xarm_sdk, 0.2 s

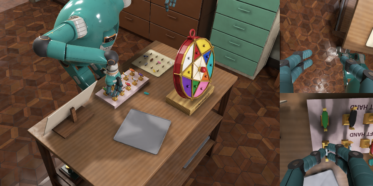R 423 -373 65, 1 5 -100, 15 99 5, 0, tips 0 -9 145, 12 8 146, -12 8 147. L 362 379 211, 0 -1 -100, 2 -100 1, 60, tips 0 39 145, 12 -38 146, -12 -38 146. Base. Camera 1063 -1255 1090, -35 64 -68, 87 50 2
right.set_servo_cartesian([423.0, -373.0, 64.7, 177.3, 0.0, 171.4])
right.set_gripper_position(1)
right.move_thumb(0.0, -8.8, 145.0)
right.move_index(11.5, 8.5, 146.5)
right.move_middle(-11.5, 8.3, 146.5)
left.set_servo_cartesian([362.1, 378.7, 210.9, 179.5, -0.2, 1.1])
left.set_gripper_position(402)
left.move_thumb(0.0, 38.6, 145.4)
left.move_index(11.5, -38.4, 146.4)
left.move_middle(-11.5, -38.0, 146.2)
base.move(0.0, 0.0, 0.0)

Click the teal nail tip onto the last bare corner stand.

right.set_servo_cartesian([422.9, -372.9, 62.4, 177.3, 0.0, 171.4])
right.set_gripper_position(0)
right.move_thumb(0.0, -1.0, 141.3)
right.move_index(11.5, 1.7, 143.7)
right.move_middle(-11.5, 1.5, 143.6)
left.set_servo_cartesian([362.3, 379.0, 210.6, 179.5, -0.2, 1.1])
left.set_gripper_position(405)
left.move_thumb(0.0, 39.3, 145.3)
left.move_index(11.5, -38.3, 146.4)
left.move_middle(-11.5, -38.7, 146.3)
